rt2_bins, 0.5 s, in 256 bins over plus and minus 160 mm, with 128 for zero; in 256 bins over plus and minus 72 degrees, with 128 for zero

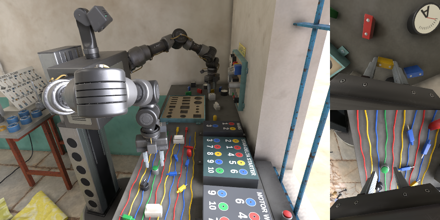R 385 -227 52, 0 0 -100, 94 34 0, 46. L 529 639 24, 0 0 -100, 64 77 0, 41. Base. Camera 630 -775 555, -29 85 -43, 96 28 -8

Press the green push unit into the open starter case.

0 127 128 109 128 128 128 148 128 128 128 128 128 128 185 128 128 128
